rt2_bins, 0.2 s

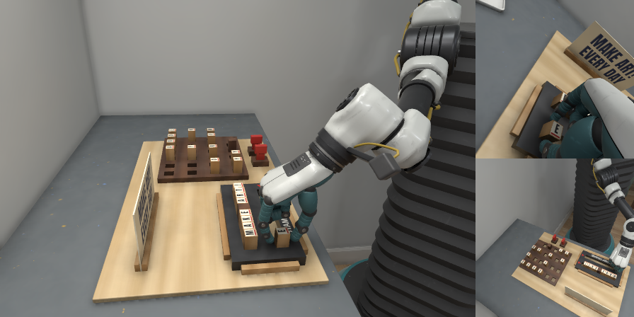R 595 -205 46, 0 -1 -100, 71 -71 1, 14, tips 15 26 124, 15 67 125, 7 45 63, -10 42 56, -22 42 52. Base. Camera 968 -14 387, -71 -54 -45, -62 79 3

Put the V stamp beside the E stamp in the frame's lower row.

0 128 128 129 128 128 128 215 128 128 128 128 128 128 128 127 132 128 128 130 128 127 131 128 128 128
